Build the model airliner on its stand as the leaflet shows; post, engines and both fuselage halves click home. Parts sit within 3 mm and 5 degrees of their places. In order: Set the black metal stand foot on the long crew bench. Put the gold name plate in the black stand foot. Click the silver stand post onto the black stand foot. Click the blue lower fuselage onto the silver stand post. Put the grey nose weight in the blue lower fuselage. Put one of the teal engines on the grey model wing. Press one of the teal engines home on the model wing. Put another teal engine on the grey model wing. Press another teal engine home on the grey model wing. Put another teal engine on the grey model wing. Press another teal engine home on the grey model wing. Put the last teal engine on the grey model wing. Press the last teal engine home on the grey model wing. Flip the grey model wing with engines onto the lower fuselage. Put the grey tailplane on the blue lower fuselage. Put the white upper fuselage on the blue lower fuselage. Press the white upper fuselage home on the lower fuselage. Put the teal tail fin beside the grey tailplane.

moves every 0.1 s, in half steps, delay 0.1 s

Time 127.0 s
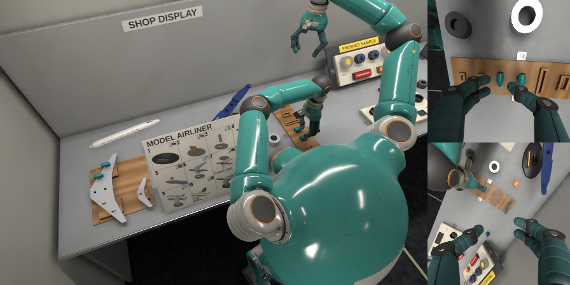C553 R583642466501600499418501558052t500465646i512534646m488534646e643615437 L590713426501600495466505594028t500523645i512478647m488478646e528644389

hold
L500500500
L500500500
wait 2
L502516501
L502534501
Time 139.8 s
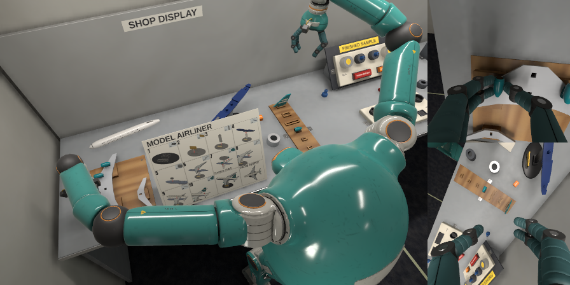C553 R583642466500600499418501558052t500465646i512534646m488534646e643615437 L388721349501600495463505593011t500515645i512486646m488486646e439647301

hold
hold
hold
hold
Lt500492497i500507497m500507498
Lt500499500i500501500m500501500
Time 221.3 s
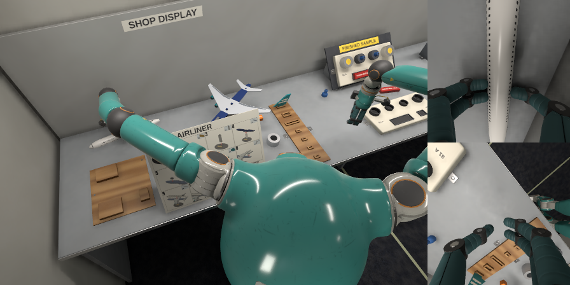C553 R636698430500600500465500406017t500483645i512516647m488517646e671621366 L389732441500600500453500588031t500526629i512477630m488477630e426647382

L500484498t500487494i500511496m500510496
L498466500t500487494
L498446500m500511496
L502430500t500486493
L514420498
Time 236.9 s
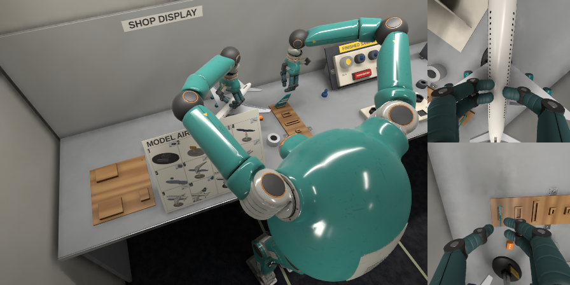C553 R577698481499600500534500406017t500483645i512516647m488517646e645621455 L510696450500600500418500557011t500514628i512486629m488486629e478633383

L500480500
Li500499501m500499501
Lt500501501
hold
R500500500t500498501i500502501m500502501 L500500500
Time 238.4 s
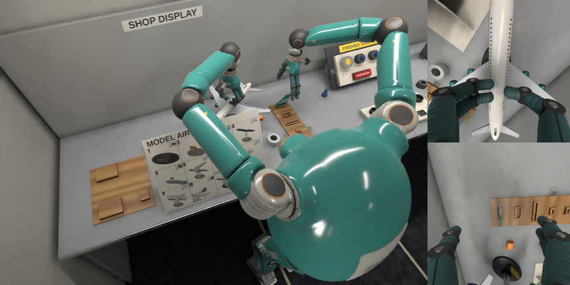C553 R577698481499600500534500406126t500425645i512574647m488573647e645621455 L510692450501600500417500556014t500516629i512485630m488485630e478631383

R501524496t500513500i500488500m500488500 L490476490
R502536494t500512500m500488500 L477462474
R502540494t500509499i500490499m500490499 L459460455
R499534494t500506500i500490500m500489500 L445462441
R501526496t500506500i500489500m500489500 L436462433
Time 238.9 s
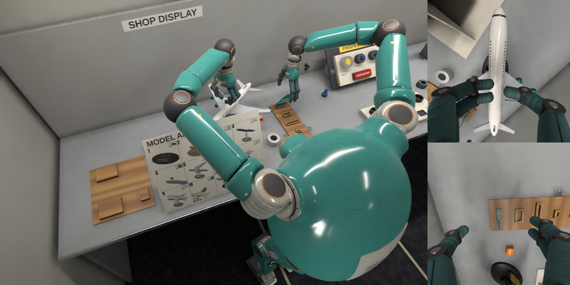C553 R578706480500600500534500406102t500440645i512559647m488559647e645623456 L504684443501600500417500556014t500516629i512485630m488485630e473627377

R500516497t500506500i500488500m500488500 L435464430
R501508498t500506500i500489499m500488497 L437468429
R500504500t500507500i500489494m500488492 L440472434499500502500
R500502500t500508500i500488489m500487487 L444478442
Rt500509498i500487485m500488487 L453482453
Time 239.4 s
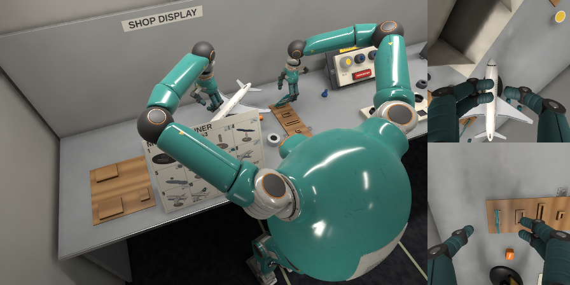C553 R578709480500600500534500406075t500449646i512541644m488539642e644625457 L487676425500600501417500556014t500516629i512485630m488485630e460623357

Rt500509494i500489489m500490491 L463486463
Rt500509491i500490494m500490496 L476488473
Rt500510488i500490498m500491499 L484492482
Rt500511489i500488499m500489499 L490496490
Rt500509493i500495500m500495500 L495498496
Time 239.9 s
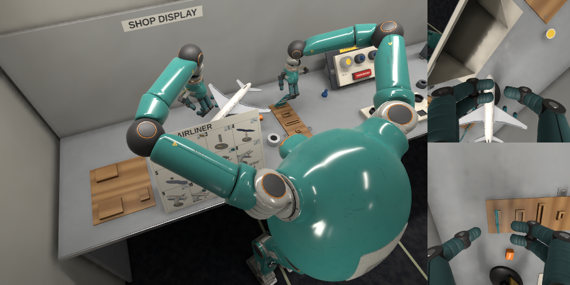C553 R578709480499600500534500406043t500464635i512524631m488524631e644625457 L479672416500600500417500557014t500516629i512485630m488485630e456622347

Rt500507497i500495500m500495500
Rt500506499i500497500m500497500
Rt500506500
Rt500508500i500498500
hold
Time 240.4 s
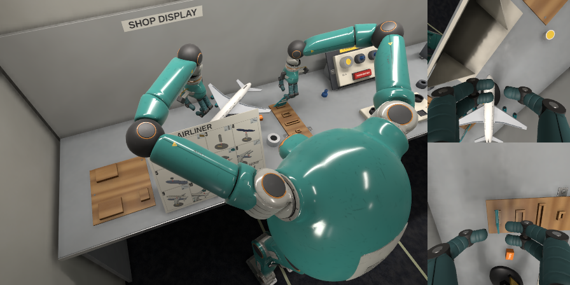C553 R578709480499600500534500406025t500475630i512517630m488517631e644625457 L479672416500600500417500556014t500516629i512485630m488485630e456622346

Rt500505500
Rt500500499i500499499m500499499
R502508501t500501500i500499500m500499500
R503522502t500502498i500497499m500497499
R503534505500498500500t500507497i500494498m500495498
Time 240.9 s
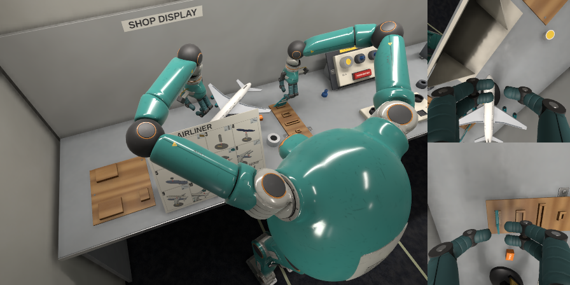C553 R578710480499600500534500406019t500480629i512516630m488516630e644625457 L479672416500600500417500556014t500516629i512485630m488485630e456622346

R503536505t500502500i500501500m500501500
R503534502
R500530500
R501526498i500502501
R500520500
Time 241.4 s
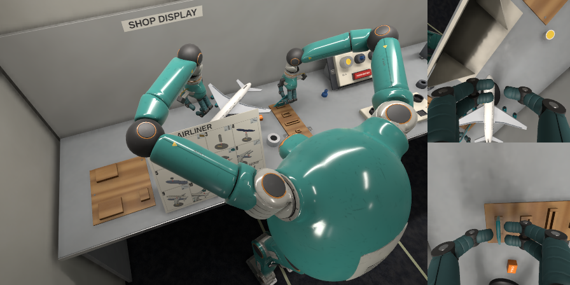C553 R579719481500600500535500406016t500483629i512516630m488516630e643629458 L479672416500600500417500556014t500516629i512485630m488485630e456622346

R500512500
R500506500
hold
Rt500504500i500497500m500497500
Rt500505500i500495500m500496500
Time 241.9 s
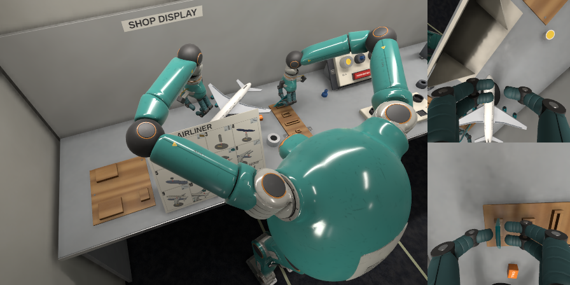C553 R579721481500600500535500406017t500483629i512517631m488516630e643631459 L479672416500600500417500556014t500516629i512485630m488485630e456622346

Rt500505500
Rt500504500i500495500m500496500
Rt500503500i500495500m500496500
Rt500503500i500495500m500496500
Rt500503500i500495500m500496500
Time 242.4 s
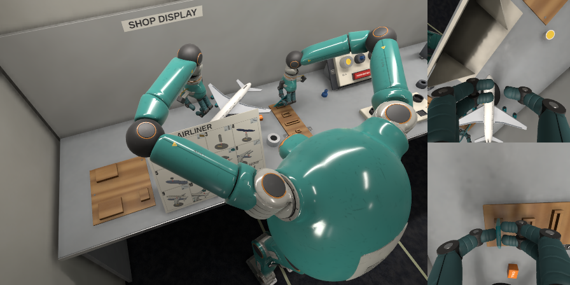C553 R579721481500600500535500406004t500489629i512510631m488511630e643631459 L479672416500600500417500556014t500516629i512485630m488485630e456622346

Rt500499500i500500499m500496501
Rt500501499i500498499m500499500
Rt500506496i500495497m500496498
Rt500511493i500491495m500494495
Rt500512492i500490494m500492494
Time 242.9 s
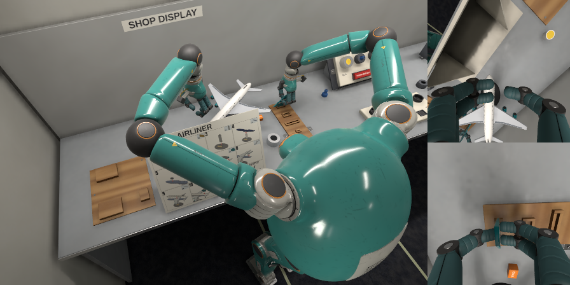C553 R579721481500600500535500406001t500490629i512508630m488508630e643631459 L479672416500600500417500556014t500516629i512485630m488485630e456622346

R500498500
R500484500t500511493i500490495m500491495
R500470500
R500470500e502480494
R500478500501500498500
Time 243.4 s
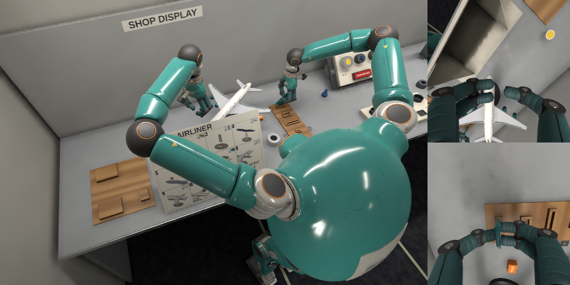C553 R579717481499600500534500406000t500491629i512508630m488508630e643629458 L479672416500600500417500556014t500516629i512485630m488485630e456622346

R500488500
hold
hold
R490482497500496500500
R477460494500490500500
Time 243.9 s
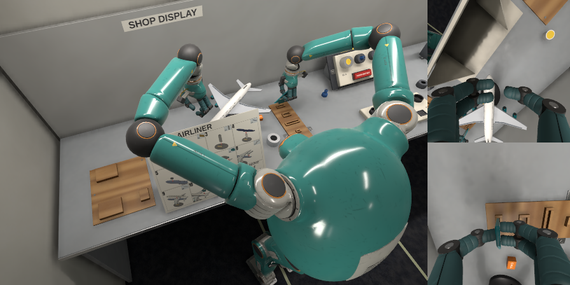C553 R579715481500600501535501406000t500491629i512508630m488508630e643627458 L479672416500600500417500556014t500516629i512485630m488485630e456622346

R462438490500484500500
R453424488500482500500
R443418488500480500500
R438416488498476499500
R427422492498472499500
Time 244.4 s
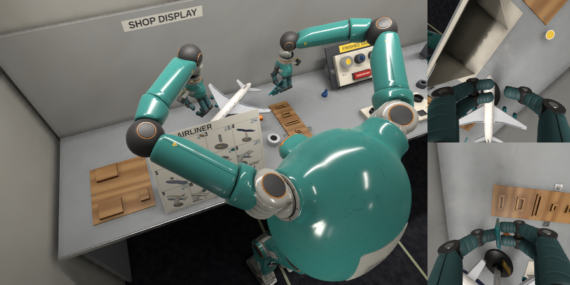C553 R567696478500600501550501413000t500491629i512508630m488508630e637621456 L479672416500600500417500556014t500516629i512485630m488485630e456622346

R420430497498468499500
R411444506498466499500
R406456515499468502500
R411474516499472502500
R420488513500478500500
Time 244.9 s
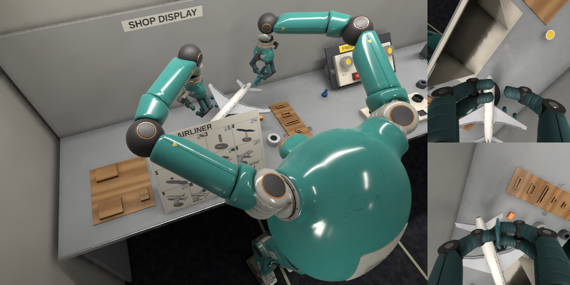C553 R544680479500600499573499431000t500491629i512508630m488508630e616619455 L479672416500600500417500556014t500516629i512485630m488485630e456622346

R438504510500480500500
R459514506502484501500
R482520503502490501500
R495518503
hold
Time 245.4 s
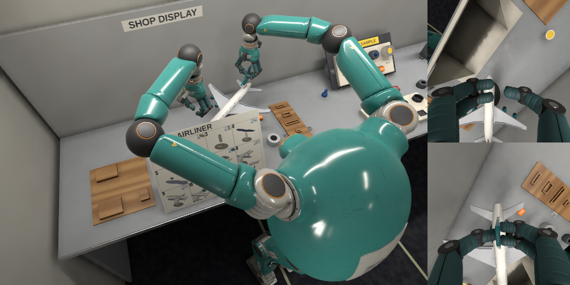C553 R532682480501600499582499443000t500491629i512508630m488508630e600624452 L479672416500600500417500556014t500516629i512485630m488485630e456622346

R500504500
hold
hold
hold
R500506500
R500512500
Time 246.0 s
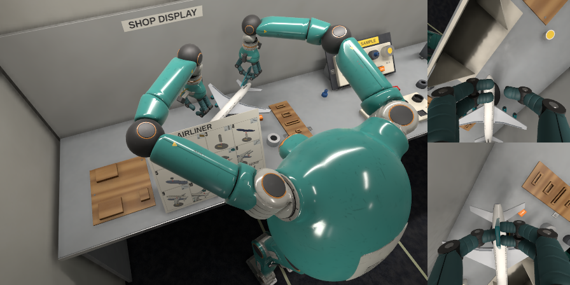C553 R532683481500600499582499443000t500491629i512508630m488508630e600624452 L479672416500600500417500556014t500516629i512485630m488485630e456622346

R501514498e502498501
R501510498499498502500 Le501494498
hold
R500500500500500500500
hold
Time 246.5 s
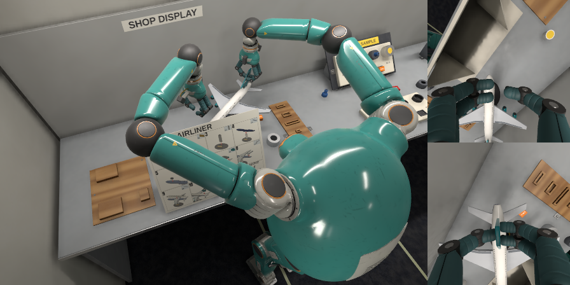C553 R532685480500600499582499443000t500491629i512508630m488508630e601625452 L479672416500600500417500556014t500516629i512485630m488485630e456621346

hold
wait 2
R500502500
R500506500
R499510502499500502500
R499512502
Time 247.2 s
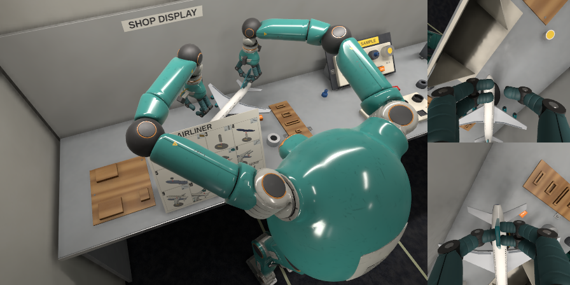C553 R532686480500600499582499443000t500491629i512508630m488508630e600625452 L479672416500600500417500556014t500516629i512485630m488485630e456621346

R500512500
R501512498
R500512500
R500512500
R498508499
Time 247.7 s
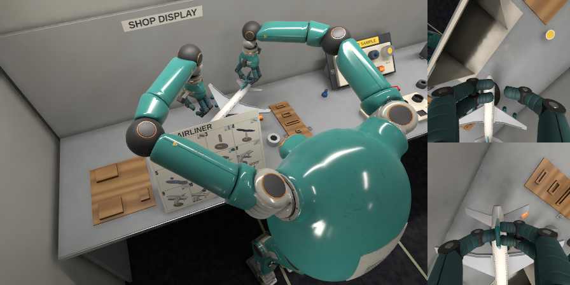C553 R532689481500600498582499443000t500491629i512508630m488508630e601627453 L479672416500600500417500556014t500516629i512485630m488485630e456621346

R500508500
R500500500
hold
hold
hold
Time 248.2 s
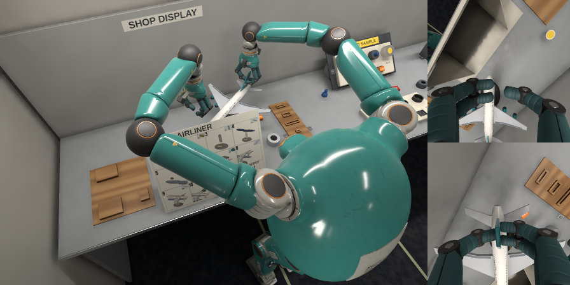C553 R532690481500600498582499443000t500491629i512508630m488508630e601627453 L479672416500600500417500556014t500516629i512485630m488485630e456621346

hold
Rt500511494i500490494m500490494
Rt500510495i500491495m500491495
Rt500504498i500496498m500496498
Rt500499500i500500501m500501500
Rt500498500i500502500m500502500
Rt500497500i500503500m500503500
Rt500496500i500504500m500504500
Rt500493500i500508500m500506500
Rt500495500i500506500
